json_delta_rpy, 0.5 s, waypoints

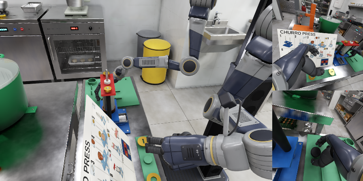R 543 -184 37, 12 35 -93, 94 -34 -1, 56, tips 15 11 124, 24 82 126, 6 82 125, -10 40 66, -22 39 60. L 387 286 251, 7 -74 -67, -100 -9 0, 59, tips 15 -9 124, 23 -84 125, 6 -84 125, -10 -41 66, -21 -39 60. Base. Camera 532 580 643, -17 -79 -59, -98 18 4

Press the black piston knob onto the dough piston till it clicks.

{"right": {"position": {"x": -0.1, "y": 0.2, "z": 0.1}, "grip": 0.39, "thumb": {"thumb_x": 0.1, "thumb_y": 8.5, "thumb_z": 0.0}, "index": {"index_x": 0.0, "index_y": -11.0, "index_z": 0.0}, "middle": {"middle_x": 0.0, "middle_y": -10.1, "middle_z": 0.0}, "ring": {"ring_x": -0.1, "ring_y": -0.1, "ring_z": -0.7}, "little": {"little_x": 0.2, "little_y": 0.0, "little_z": 0.1}}, "left": {"position": {"x": 0.0, "y": -0.2, "z": 0.1}, "thumb": {"thumb_x": 0.1, "thumb_y": 0.8, "thumb_z": 0.0}, "index": {"index_x": 0.0, "index_y": -0.1, "index_z": 0.0}, "middle": {"middle_x": 0.0, "middle_y": -0.8, "middle_z": -0.3}, "ring": {"ring_x": 0.0, "ring_y": -0.1, "ring_z": -0.5}, "little": {"little_x": 0.2, "little_y": 0.0, "little_z": 0.1}}, "base": {"forward": 0.1, "left": 0.0, "turn_left": 0.0}}
